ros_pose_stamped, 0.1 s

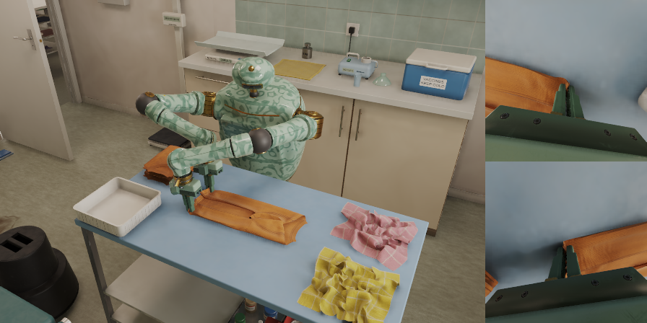R 448 -47 16, 14 14 -98, -4 99 14, 5. L 589 -48 15, 0 13 -99, 3 -99 -13, 4. Base. Camera 1611 739 1001, -75 -41 -52, -47 88 -2
right_pose: {position: {x: 0.4479, y: -0.0473, z: 0.0158}, orientation: {x: -0.015, y: 0.995, z: 0.070, w: 0.071}}
right_gripper: {position: 0.0052}
left_pose: {position: {x: 0.5891, y: -0.0483, z: 0.0152}, orientation: {x: -0.998, y: -0.013, z: 0.000, w: 0.065}}
left_gripper: {position: 0.0045}
base: {forward: 0.0000, left: 0.0000, turn_left: 0.000}

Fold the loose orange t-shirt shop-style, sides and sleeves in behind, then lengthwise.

right_pose: {position: {x: 0.4483, y: -0.0464, z: 0.0133}, orientation: {x: -0.016, y: 0.995, z: 0.071, w: 0.070}}
right_gripper: {position: 0.0064}
left_pose: {position: {x: 0.5897, y: -0.0471, z: 0.0125}, orientation: {x: -0.998, y: -0.013, z: 0.000, w: 0.067}}
left_gripper: {position: 0.0058}
base: {forward: 0.0000, left: -0.0001, turn_left: 0.000}
